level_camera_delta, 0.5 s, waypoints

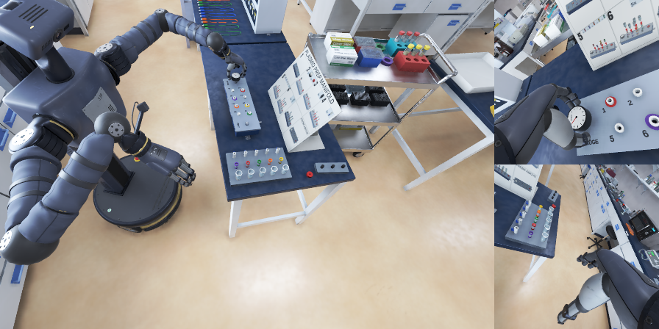R -170 629 333, 0 100 0, 98 0 -20, 96, tips 15 -12 123, 21 106 124, 4 106 125, -13 107 122, -28 104 102. L 13 772 989, 0 100 0, -89 0 -46, 56, tips 15 -11 124, 24 -82 125, 6 -82 125, -10 -40 66, -21 -39 59. Base. Camera 1663, 8 86 51, 100 -9 0

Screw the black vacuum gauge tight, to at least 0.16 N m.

R500500500 L501500501501388500501t501500500i500500500m500500500r500500500l500500499
